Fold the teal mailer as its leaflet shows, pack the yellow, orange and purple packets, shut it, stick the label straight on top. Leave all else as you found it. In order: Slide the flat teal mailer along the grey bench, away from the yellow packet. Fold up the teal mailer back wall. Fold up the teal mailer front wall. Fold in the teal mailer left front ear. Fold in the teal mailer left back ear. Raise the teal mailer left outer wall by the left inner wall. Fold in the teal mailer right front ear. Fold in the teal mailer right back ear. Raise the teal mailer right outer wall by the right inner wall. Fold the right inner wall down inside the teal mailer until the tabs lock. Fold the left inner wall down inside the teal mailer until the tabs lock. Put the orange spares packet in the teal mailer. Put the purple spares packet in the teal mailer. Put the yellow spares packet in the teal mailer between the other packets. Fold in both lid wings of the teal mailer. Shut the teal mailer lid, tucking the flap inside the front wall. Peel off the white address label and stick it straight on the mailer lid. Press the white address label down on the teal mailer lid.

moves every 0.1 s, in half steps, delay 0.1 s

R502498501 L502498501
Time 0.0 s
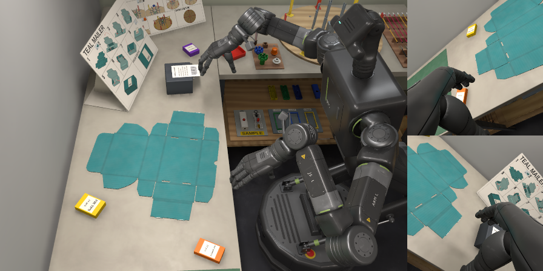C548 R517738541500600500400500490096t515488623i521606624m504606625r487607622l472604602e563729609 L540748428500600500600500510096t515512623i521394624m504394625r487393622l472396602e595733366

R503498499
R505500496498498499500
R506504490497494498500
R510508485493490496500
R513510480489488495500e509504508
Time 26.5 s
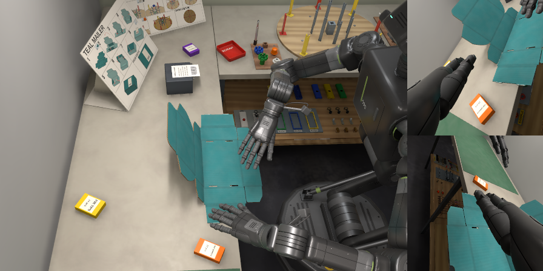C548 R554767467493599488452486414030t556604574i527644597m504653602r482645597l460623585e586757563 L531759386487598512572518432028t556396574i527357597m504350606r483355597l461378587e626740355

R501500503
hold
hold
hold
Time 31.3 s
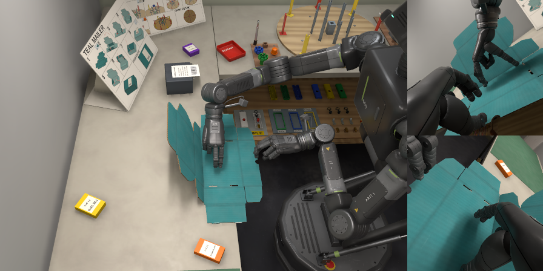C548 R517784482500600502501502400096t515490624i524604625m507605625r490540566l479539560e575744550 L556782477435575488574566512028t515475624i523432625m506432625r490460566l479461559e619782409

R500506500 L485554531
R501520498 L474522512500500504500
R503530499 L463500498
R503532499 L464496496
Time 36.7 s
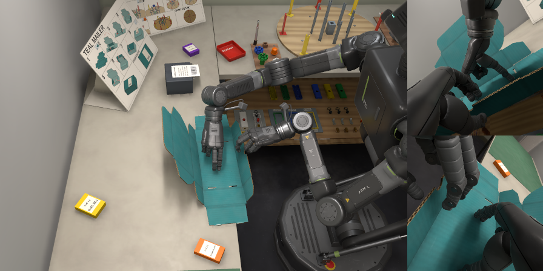C548 R516787481498600497500497400096t517492622i524604625m507605625r490540566l479539560e576746550 L541777480451587491585550515028t515475625i523432626m506432626r490460566l479461560e608777418

Rt497502501 Lt500498500i500502500m500502500
Rt502501501m502487502 L500500500499502497500t500494500i500506500m500506500
Rm502487502 L498502499502504494500
Rt501501500 L496502500501504491500t500495500i500506500m500506500
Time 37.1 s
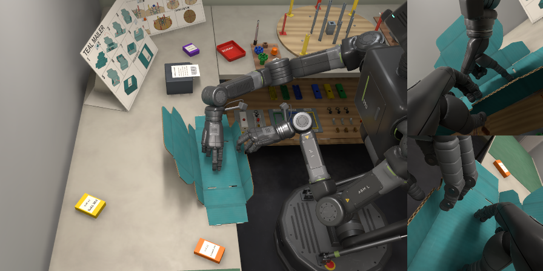C548 R516787480498600497500497400096t517492623i524604625m507605625r490540566l479539560e576746550 L541777480452587492586549514019t515470625i523437626m506436626r490460566l479461560e608777418

Rt498502500 L494502501502504489500t500495500i500506500m500506500
R507516507m502487502 L494502501501506491500t500495500i500506500m500506500
R507504507t498502500 L496502502501506491500t500495500i500507500m500506500
R507494507t502501500m502487502 L496502500501506491500t500495500i500507500m500506500
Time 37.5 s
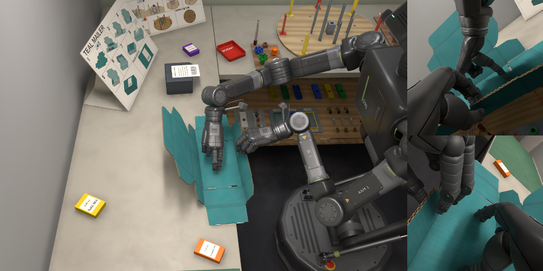C548 R516787481499600498500498400095t515493623i524604625m507602626r490540566l479539560e576746550 L540778480458591494590542511007t515465625i523444626m506443626r490460566l479461560e608777418

R506486506t502498501 L497502501502504489500t500499499i500506499m500506499
R504484505t498497501m500494501 L498502499502504494500t500493498i499504498m500503498
Rt499497501m499502500 Lt502481492i498509495m499507495r500499498l500499498
Rt501498500m498510499 Lt504467484i496514493m499512492r500500497l500500497
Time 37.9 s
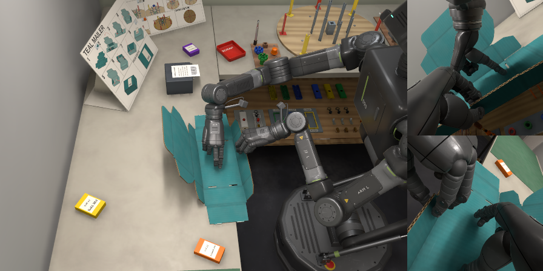C548 R517785482500600501501501400093t515491624i524604625m508593627r490540566l479539560e575745550 L539779481462592496592538509000t515462624i523448625m506448624r490460566l479461559e607776417

Rt500499500m498511498 Lt505462478i495518490m499516490l501500497
Lt505464479i496519490m498516490r500500497l501500498
Li497520490m497517490r500500497l501499498
Li495519490l500500498
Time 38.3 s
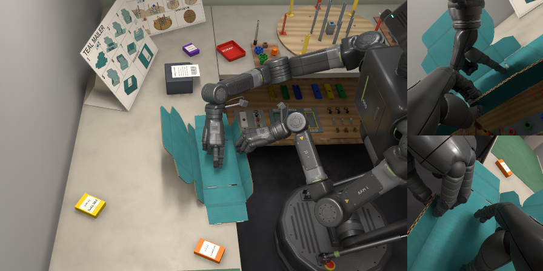C548 R517785482500600501501501400096t515490624i524604625m506604625r490540566l479539560e575744550 L539779481462592496592538509000t515460623i523448625m506448624r490460562l479460556e607776417

R501500498 Lt505465480r500500497l500500498
R502500497 L503500499
Lr500499497l500499498
hold
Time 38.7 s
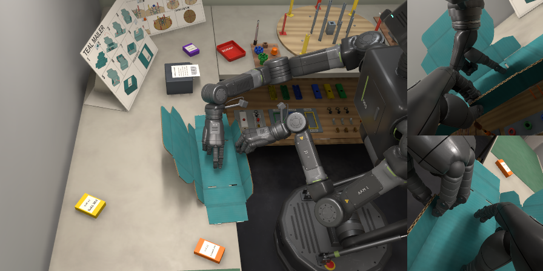C548 R517785481500600501501501400096t515490624i524604625m506604625r490540566l479539560e575744550 L539779481462592496592538509000t515460623i523448625m506448624r491460558l479460553e607776417

hold
R507498500500504500500 L508498498500502500500r499499498l500499498
R512500500 L514498497500506500500
R506508499 L512498496
R494518494500496500500 Lt504472487i497515493m499513493r500499500
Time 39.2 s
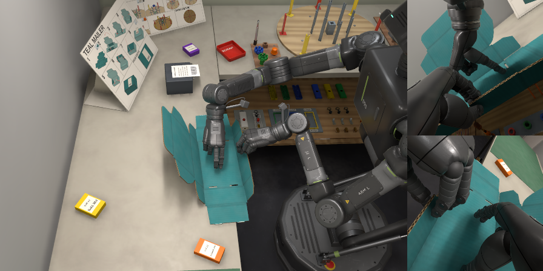C548 R518785481500600501499501400096t515490624i524604625m506604625r490540566l479539560e576745551 L541779480462592497592538507000t515460623i523448625m506448624r490459556l478459551e608777416

R487526491500492500500 Lt501490497i499505498m500505498r500500501
R487526491500490500500 Lt500501500i500499500m500499500l500500501
R492526497m498503501
Rm497505501 Lt500501499i499498499m500498499
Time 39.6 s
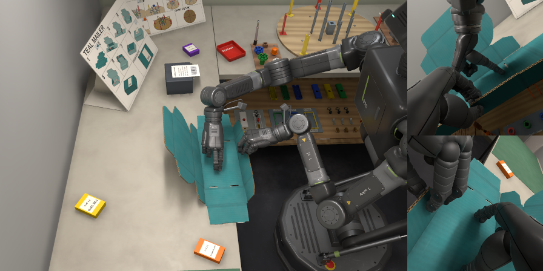C548 R516787480499600499504499400096t515489624i524604625m508601624r490540566l479539560e575745546 L541779480462592497592538507000t515462624i523447625m506447625r490459557l478459551e608777416

Rm497506502 L500498500t500501499i499498499m500498499
Rm497507502 Lt500505500i500493500m500494500r500501501l501501501
Rm496507502 Lt500512501i501488501m500488501r500501504l500500501
Rm496508501 Li501488501m500488501l501502503
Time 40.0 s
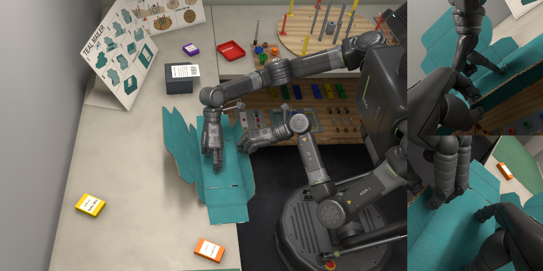C548 R516787480499600498505498400096t515490624i524604625m508601625r490540566l479539560e575745547 L541779480462592497592538507008t515465623i523442625m506442624r490459558l478459552e608777416

Rm496508501 Ll501502506
Rm496508501 Lr500500502l501501505
Rm496509501 Lr500500502
Lr500500502l500500502
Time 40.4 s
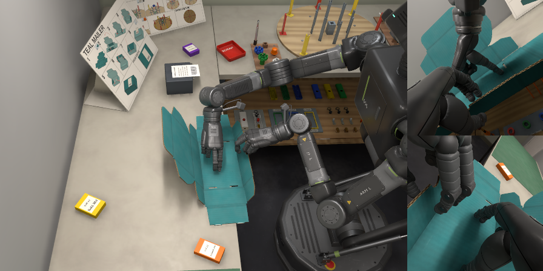C548 R516787480499600498505498400096t515490624i524604625m507603625r490540566l479539560e575745547 L541779480462592497592538507028t515475624i524432625m506432625r490460562l479461558e608777416

Lr500500502
L495500497r500500502
R502524501 Lr500500502
Rt499499499 Lr500500502
